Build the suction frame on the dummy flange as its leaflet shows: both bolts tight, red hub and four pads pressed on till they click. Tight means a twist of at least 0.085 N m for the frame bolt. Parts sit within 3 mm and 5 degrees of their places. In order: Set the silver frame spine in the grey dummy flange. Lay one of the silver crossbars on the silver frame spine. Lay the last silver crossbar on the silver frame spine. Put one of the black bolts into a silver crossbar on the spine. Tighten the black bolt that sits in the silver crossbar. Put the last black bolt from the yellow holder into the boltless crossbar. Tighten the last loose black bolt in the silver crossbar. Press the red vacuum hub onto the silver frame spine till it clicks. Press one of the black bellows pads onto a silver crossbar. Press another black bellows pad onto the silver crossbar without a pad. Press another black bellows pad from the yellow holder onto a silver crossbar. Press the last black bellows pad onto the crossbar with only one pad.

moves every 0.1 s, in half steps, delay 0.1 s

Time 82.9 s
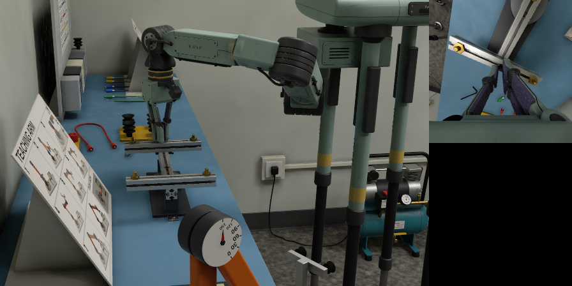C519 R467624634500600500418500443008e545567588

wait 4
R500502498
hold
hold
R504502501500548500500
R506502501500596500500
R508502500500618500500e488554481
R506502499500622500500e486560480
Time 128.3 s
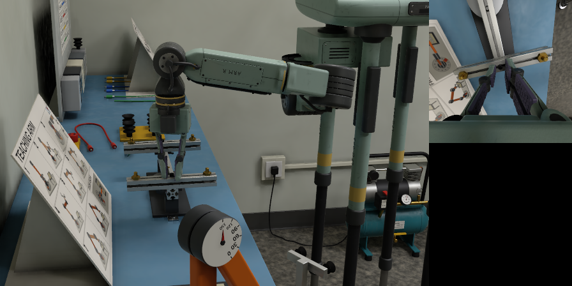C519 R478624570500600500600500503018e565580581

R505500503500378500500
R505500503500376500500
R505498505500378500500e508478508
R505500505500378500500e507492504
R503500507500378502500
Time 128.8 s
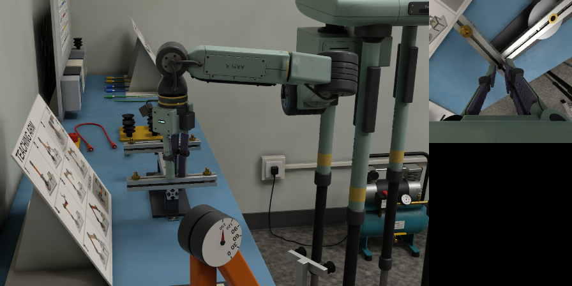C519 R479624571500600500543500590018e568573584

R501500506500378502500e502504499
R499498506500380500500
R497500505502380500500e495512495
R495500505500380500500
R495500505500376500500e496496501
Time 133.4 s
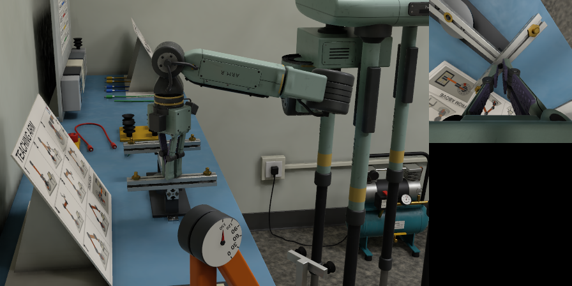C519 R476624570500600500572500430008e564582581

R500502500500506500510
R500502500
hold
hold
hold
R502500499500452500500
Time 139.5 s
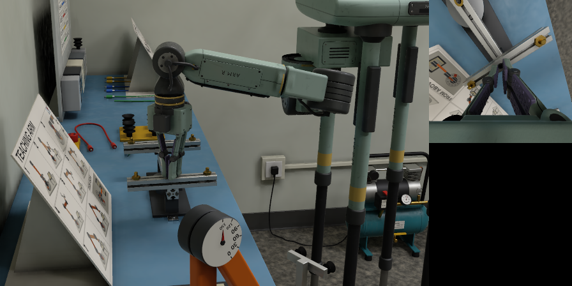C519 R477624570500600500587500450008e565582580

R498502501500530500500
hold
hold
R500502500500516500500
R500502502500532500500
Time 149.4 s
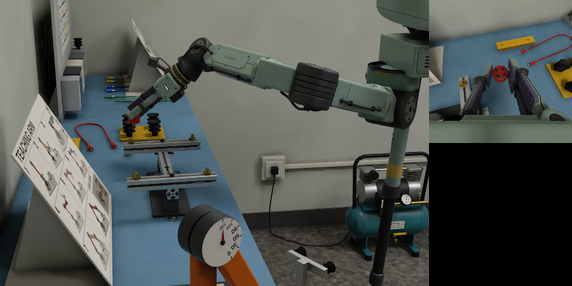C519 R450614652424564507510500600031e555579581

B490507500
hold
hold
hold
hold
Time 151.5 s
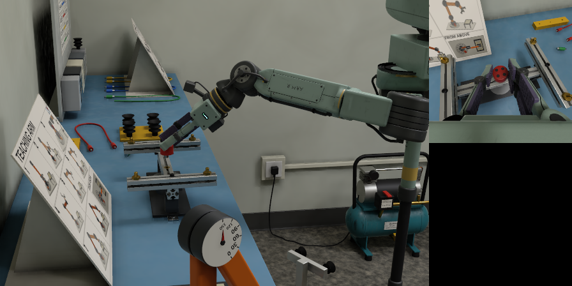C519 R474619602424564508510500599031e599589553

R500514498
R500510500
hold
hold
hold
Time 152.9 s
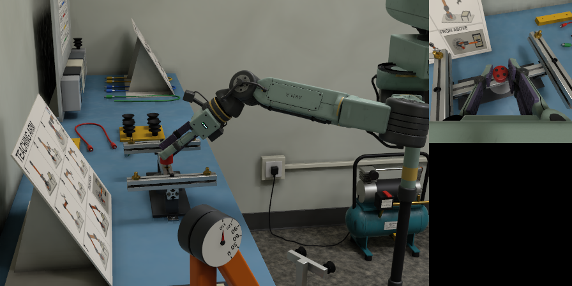C519 R474624602424564507510500600031e599591553

R500510500
hold
R498506500
hold
hold
R500510500
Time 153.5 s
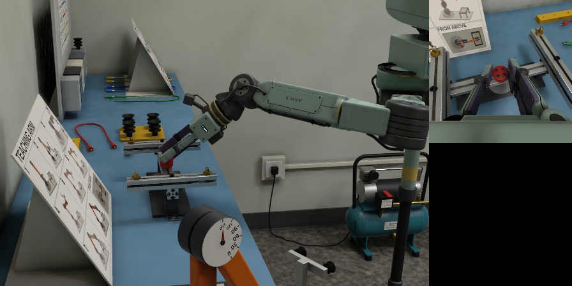C519 R474626602424564508510500600031e599592553

R500518500
R500516500
hold
R499504498
R499498498
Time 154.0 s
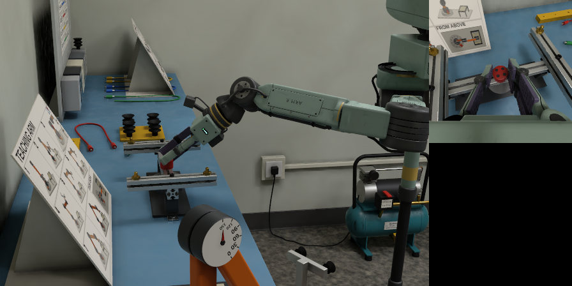C519 R474627602423564508510500600031e599594552

R499494498
R498490500
R500490500
R500490500
hold
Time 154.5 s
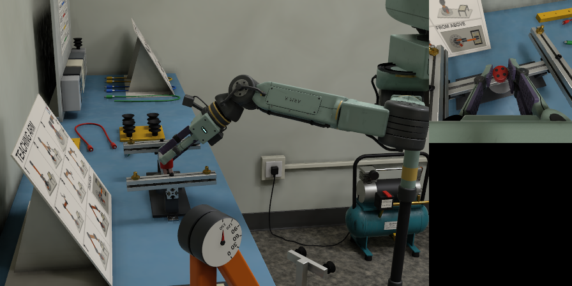C519 R474627602424565507510500600031e598593553

hold
R500498500
R500502500500500502517
hold
hold
hold
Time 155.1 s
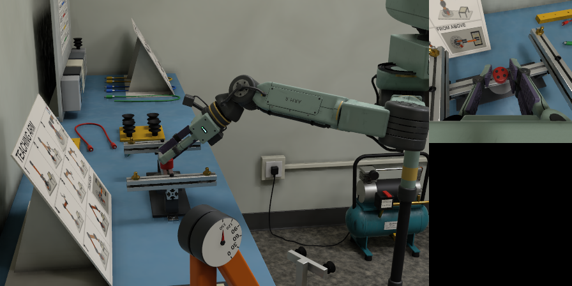C519 R473627602424564508510500599038e599593553

hold
hold
hold
hold
R500466500
R499432506500500500509
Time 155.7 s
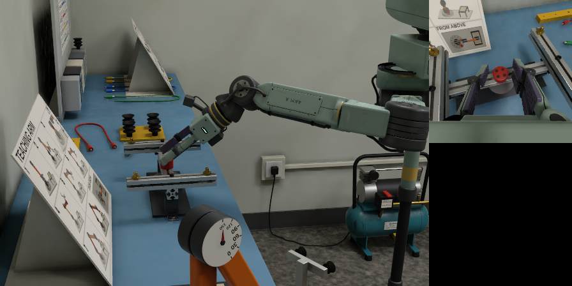C519 R474627602424564508510500599048e599593553

R496422534
R490446568
R485476591
R482496603e434470534
R483510605
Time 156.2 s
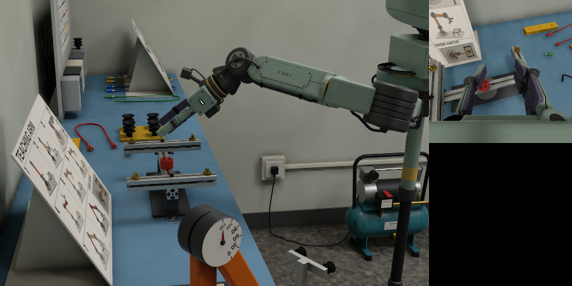C519 R471613617424564508510500599057e591584557

R482510609
R482510609
R482510609
R483510607
R483510607
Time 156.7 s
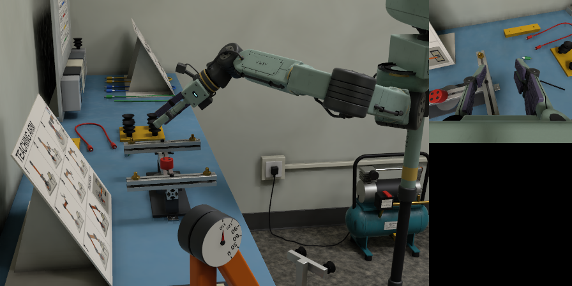C519 R467616645424564507510500600057e572580568

R483508607e430490568
R485508607e433490573
R485508607e437496575
R483510607e440500580
R482510609
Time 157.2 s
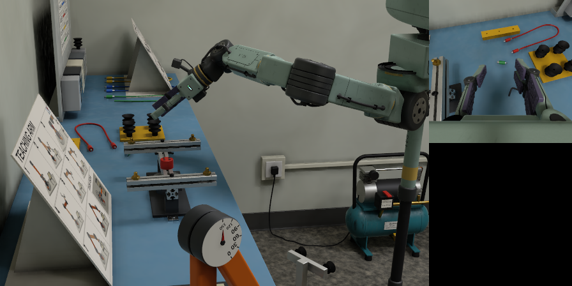C519 R462618673424564507510500600057e554578586

R483508605
R485510607
R483512607
R484516603
R486518595
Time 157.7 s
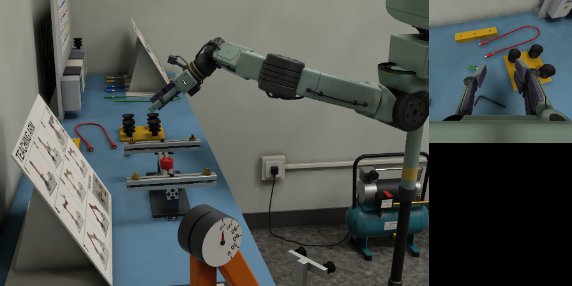C519 R458621700424564507510501600057e541580610

R489524573
R492526550
R496526526
R499520512
R500512502
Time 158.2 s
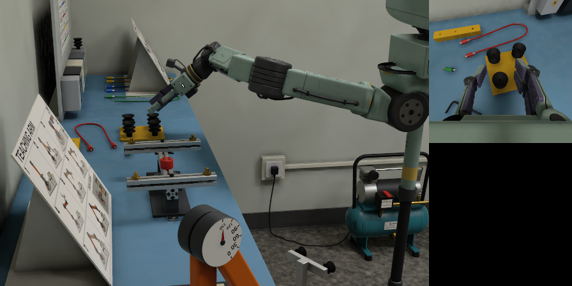C519 R456627715424564507510501600057e536584626

R500506500
hold
hold
R501520496
R503540495
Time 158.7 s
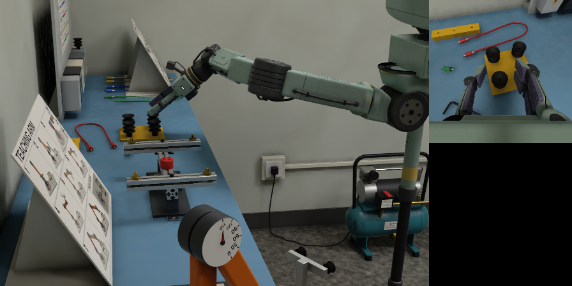C519 R456629715424564507510500599057e535585626

R501550496
R500544500e498512500
R500536500e498512500
R500526500e498512500
R500520500
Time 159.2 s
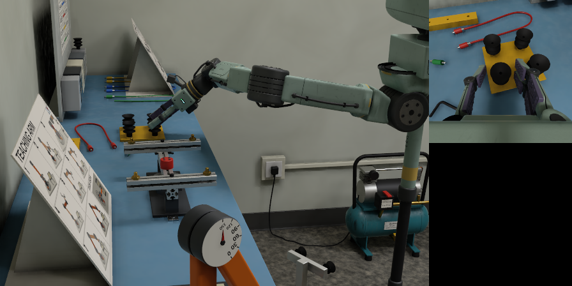C519 R456639714424564507510500599057e535589626

R502516500
hold
R500502500
hold
R500500500500500500471
R500500500
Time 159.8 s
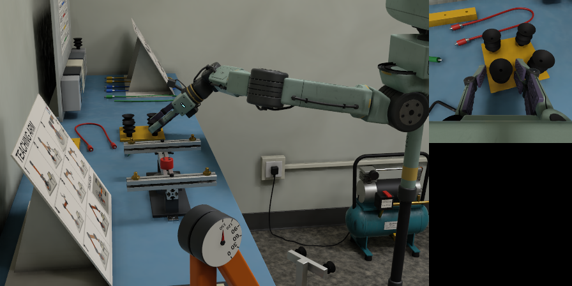C519 R456642714424564507510500599057e534591626

hold
hold
hold
hold
hold
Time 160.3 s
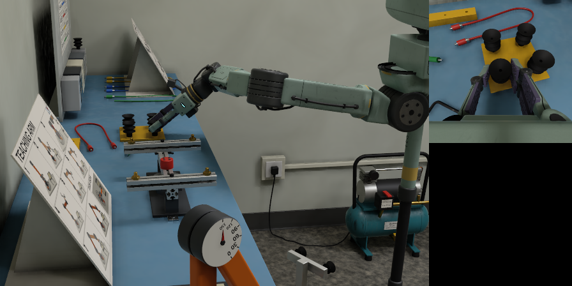C519 R456642714424564507510500599039e534591626

hold
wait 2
R500488500
R500472500
R500454500
R500446500
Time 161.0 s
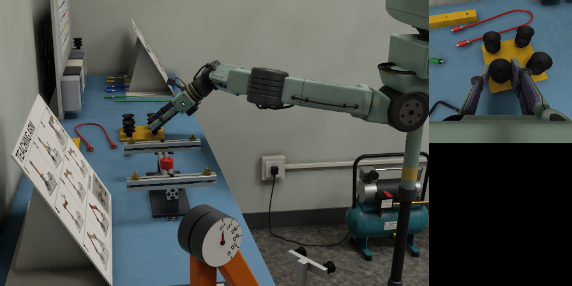C519 R456639714424564508510500599039e534590626

R500448500
R500458500
R500476500
hold
R500500500
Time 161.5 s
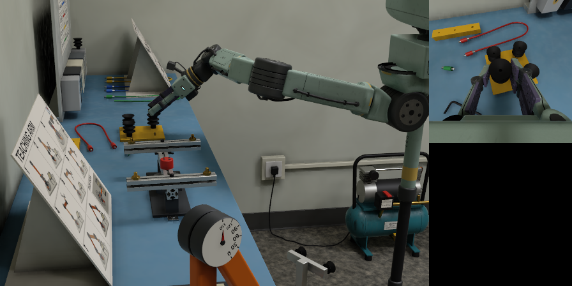C519 R456628714424564507510500599039e536585626

hold
R499498494
R496490456
R492480414
R489474389e531480405
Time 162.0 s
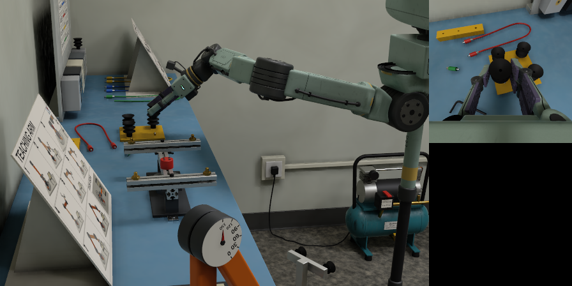C519 R456627709423564507510501600039e536584623

R491472389e536480408
R491474389e540484411
R491476391e543488416
R490474387
R491474389
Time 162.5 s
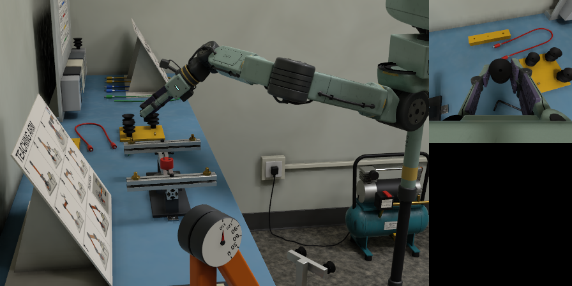C519 R453620680424564508510500599039e545580599

R491474389
R489474389
R489474390
R491476391
R492480393
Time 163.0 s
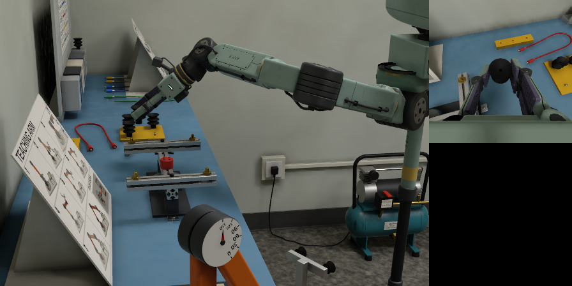C519 R451613651424564508510500599039e558579582

R492488404
R492498428
R496506450
R497512470
R498514483
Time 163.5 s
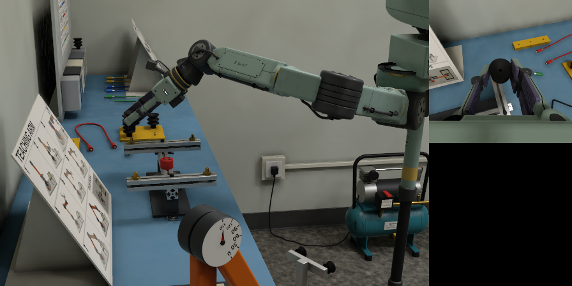C519 R449612631424564508510500599039e567582572

R499514494
R500512498
hold
hold
hold
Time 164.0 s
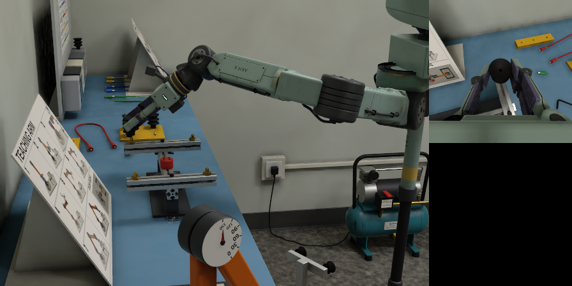C519 R449615630424564507510500599039e567583571

R499502498
R497504495
R499506496
R500504498
R500504500
R500506500e502494500
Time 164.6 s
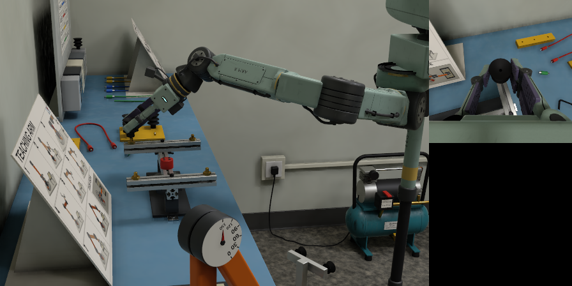C519 R449616629424564507510500599039e568584570

R500510500
R500510500
R500510500
R500504500500502500500
hold
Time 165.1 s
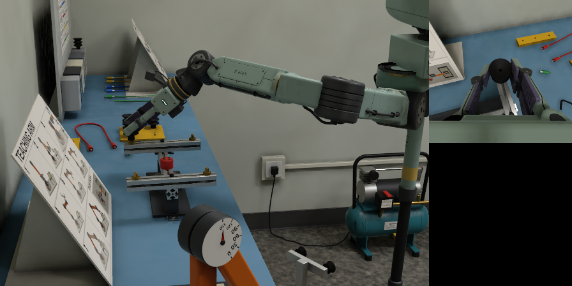C519 R449618629424564508510500599039e568584570

hold
R500508500
R501516502
R501516502
hold
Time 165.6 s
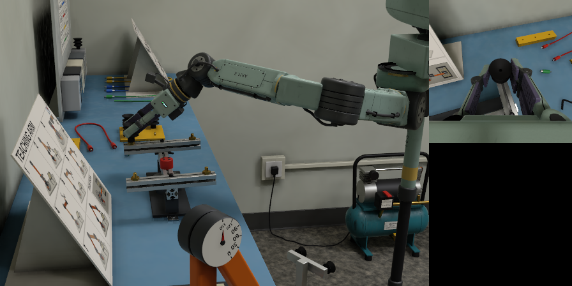C519 R449619630423564508511500599039e568585570

R502502500
R502494500
R502490500
R500490500
R500490500
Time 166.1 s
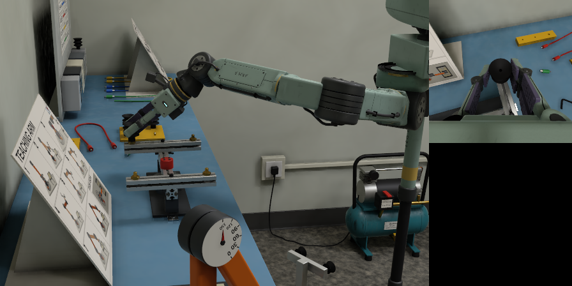C519 R449619629424564508510501599039e568584570

hold
hold
hold
R500502502
R500504502500500500517
R500504502
